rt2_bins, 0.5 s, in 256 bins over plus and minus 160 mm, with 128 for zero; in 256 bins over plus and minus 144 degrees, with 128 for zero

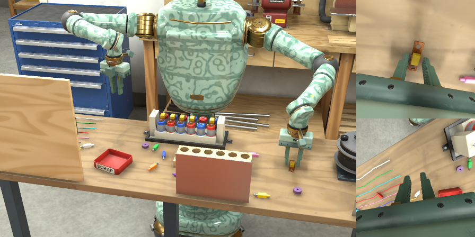R 348 -291 176, 0 0 -100, 25 97 0, 21. L 485 410 21, 0 0 -100, -5 -100 0, 30. Base. Camera 1828 294 917, -85 -19 -49, -21 98 -1

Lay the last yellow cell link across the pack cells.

0 128 128 128 128 128 128 206 128 128 128 128 128 128 255 128 128 128
